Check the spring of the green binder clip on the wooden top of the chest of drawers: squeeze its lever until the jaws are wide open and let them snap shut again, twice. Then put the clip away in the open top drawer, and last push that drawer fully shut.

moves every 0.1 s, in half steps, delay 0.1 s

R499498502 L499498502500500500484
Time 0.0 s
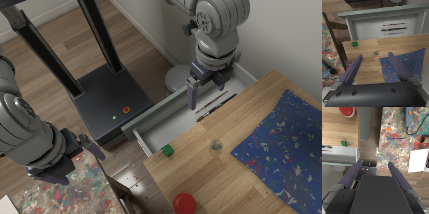C562 R442618274500600500419500442080e427555295 L513618318500600500581500558080e499555338

R496498515 L496498501498496506500
R490498537500498500500 L488496497494492515500
R482498566500496500500 L481492495491484527500
R476496589500494500500 L473486491488478538500
R470496604500492500500 L470476488486472546500
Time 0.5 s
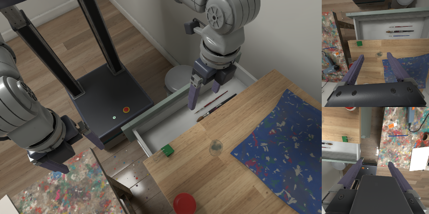C562 R439618285500600500420500440080e424555305 L510617316484599494574516565064e505555340

R467498609500492500500 L469464483484470552500
R465498607500494500500 L469454483486466552500
R463498606500494500500 L472446482490464553500
R460498603500492500500 L473442484495462550500
R455498604500492500500 L474442483497460549500
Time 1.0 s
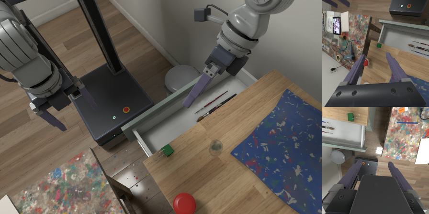C562 R431618312500600499424499435080e414555331 L503606312448582474537549579064e518555347

R454498603502492501500 L474444483505456545500
R452498603502492501500 L472450482511454542500
R451496599502492501500 L469458483518452540500
R450496594501494498500 L469466483521450537500
R456498579501494498500 L466472480524450533500
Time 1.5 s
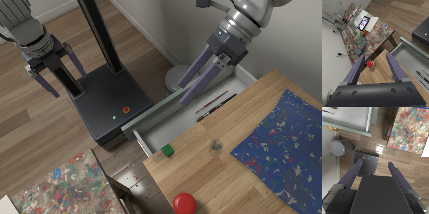C562 R419618337500600500429500430080e401555355 L496596307437565458485544589064e518555352

R463498560 L464478480525450531500
R478498536 L464480478525450531500
R490498516 L466480479522450533500
L470474480518454534500
L476470481513456535500
